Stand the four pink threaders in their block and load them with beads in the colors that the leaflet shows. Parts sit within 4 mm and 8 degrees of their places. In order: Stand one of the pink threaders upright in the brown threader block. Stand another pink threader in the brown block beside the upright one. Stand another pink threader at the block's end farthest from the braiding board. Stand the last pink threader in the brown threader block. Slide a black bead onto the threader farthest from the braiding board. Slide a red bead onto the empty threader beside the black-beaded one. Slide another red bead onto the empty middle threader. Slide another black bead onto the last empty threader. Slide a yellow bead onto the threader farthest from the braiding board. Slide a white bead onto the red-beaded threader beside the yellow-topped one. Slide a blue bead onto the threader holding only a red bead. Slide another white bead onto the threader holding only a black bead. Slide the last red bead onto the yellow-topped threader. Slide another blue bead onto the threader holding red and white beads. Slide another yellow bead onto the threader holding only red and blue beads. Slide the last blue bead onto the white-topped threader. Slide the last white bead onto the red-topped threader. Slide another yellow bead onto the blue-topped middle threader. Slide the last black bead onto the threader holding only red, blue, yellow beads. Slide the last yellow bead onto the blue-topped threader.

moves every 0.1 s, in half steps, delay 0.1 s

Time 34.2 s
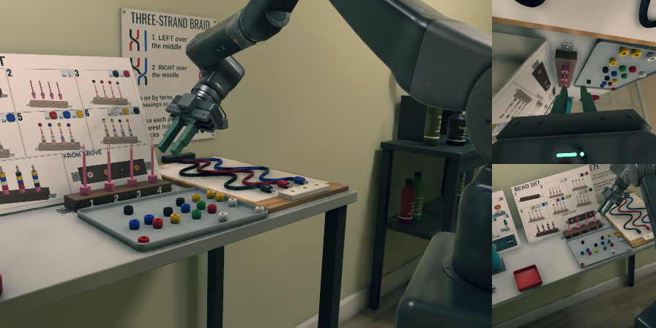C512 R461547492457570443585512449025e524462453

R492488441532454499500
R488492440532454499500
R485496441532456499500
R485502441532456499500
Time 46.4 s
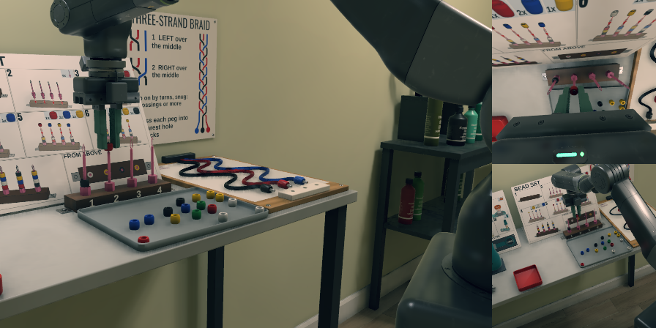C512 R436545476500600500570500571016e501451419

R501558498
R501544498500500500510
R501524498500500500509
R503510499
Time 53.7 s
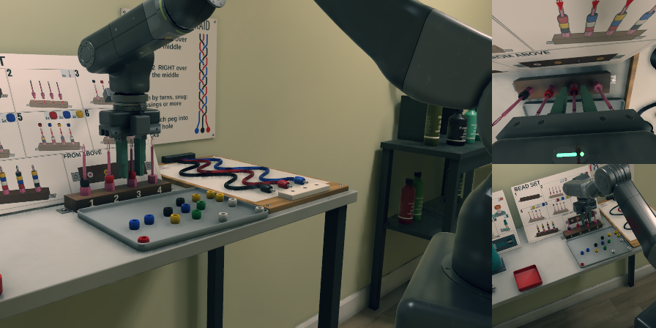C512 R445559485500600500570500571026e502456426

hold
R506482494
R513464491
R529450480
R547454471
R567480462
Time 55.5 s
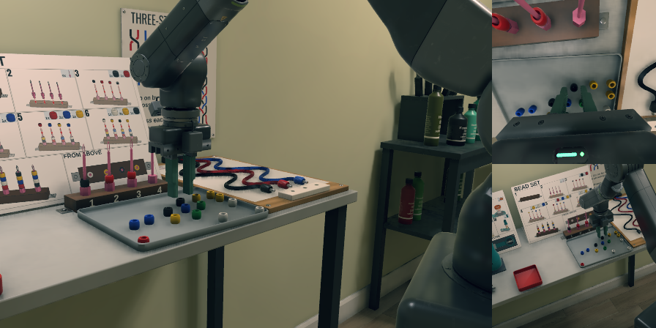C512 R471565471500600500570500571026e513439420

R501516498500500500487
R501510498
R500504500
hold
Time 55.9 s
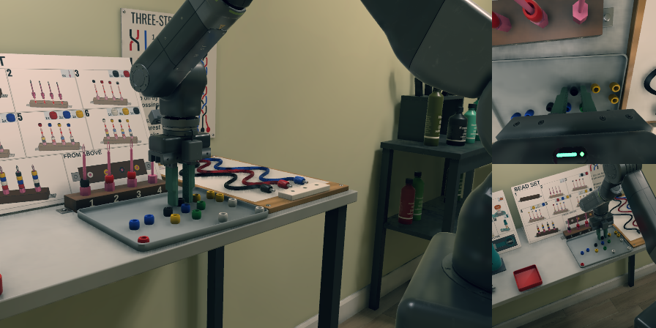C512 R471568471500600500570500571016e511441421

R501500498
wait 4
R501484498
R500466500
R495442508
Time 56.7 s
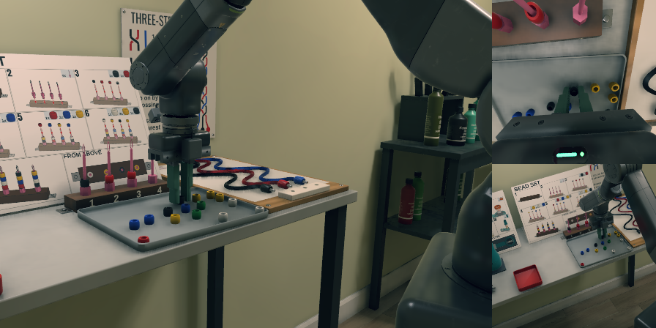C512 R471566471500600500570500571016e512441421

R488428519
R478420531
R469424542
R460430553
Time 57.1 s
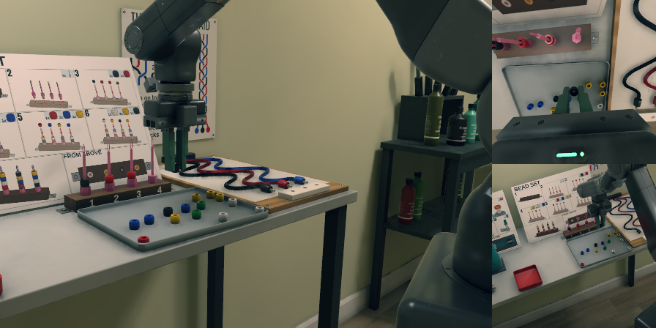C512 R467550476500600500570500571016e516436419

R455440559
R457452560
R459464557
R469480542
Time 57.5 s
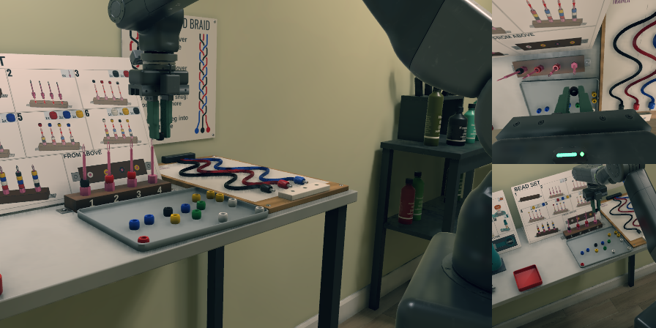C512 R458539489500600500570500571016e514441424

R480496525
R492502509
R499502502
hold
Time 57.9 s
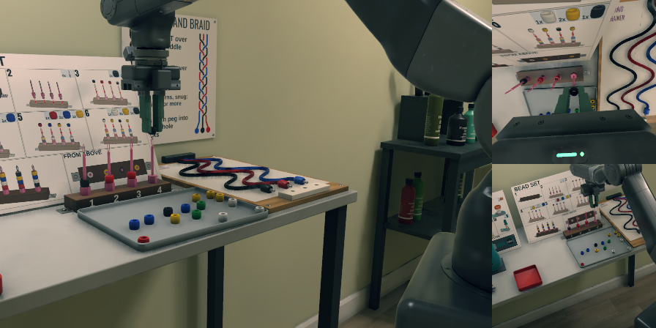C512 R454538494500600500570500571016e510447427

hold
R501512498
R501524498
R501532498
R501540498
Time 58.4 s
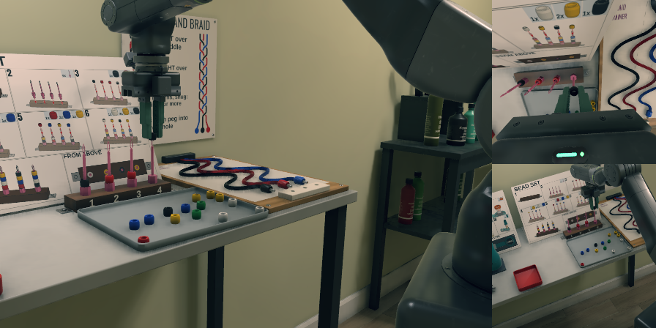C512 R454541494500600500570500571016e510448428

R501554498
R501564498
R501558498
R501542498500500500510
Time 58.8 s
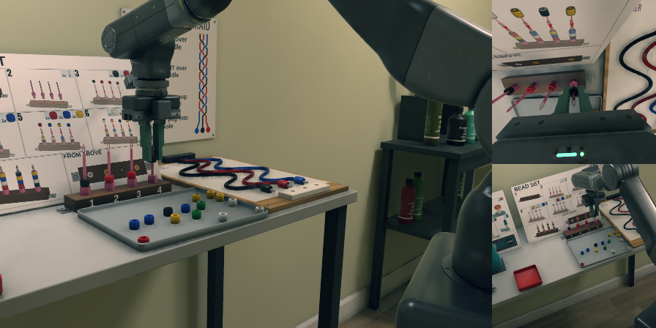C512 R454554494500600500570500571016e507453430

R501524498500500500509
R501510498
hold
hold
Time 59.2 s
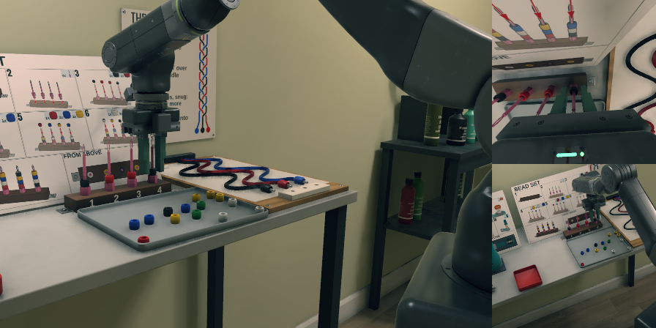C512 R454559494500600500570500571025e506456431

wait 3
R508490491
R518480483
R534472469
R552474459
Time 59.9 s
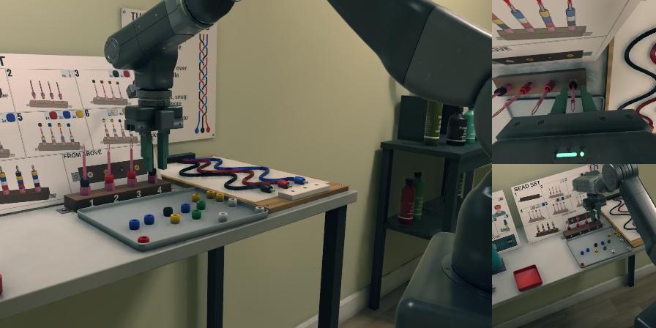C512 R456556492500600500570500571025e507453430

R566490456
R573510456
R569526458
R559532466
